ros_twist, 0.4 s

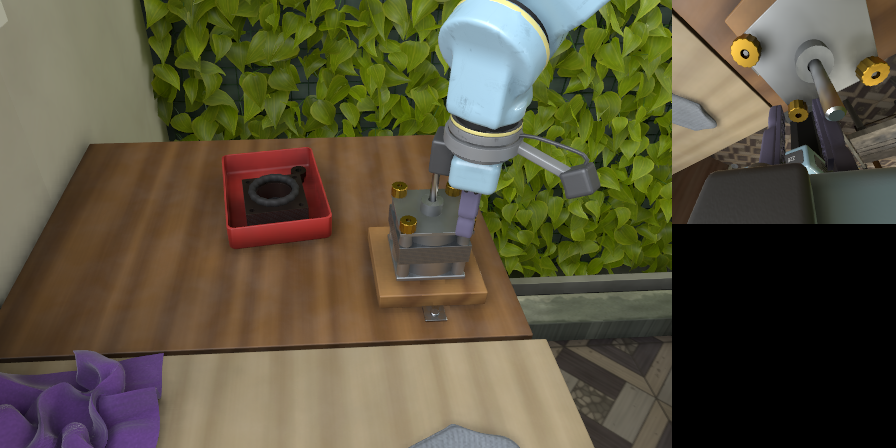R 457 -218 107, 0 1 -100, -40 -92 -1, 26. Camera 618 214 463, -5 -77 -63, -100 6 1

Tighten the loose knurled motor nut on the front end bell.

twist: {linear: {x: -0.026, y: -0.002, z: 0.000}, angular: {x: -0.01, y: -0.01, z: 2.23}}
gripper: {position: 0.026}
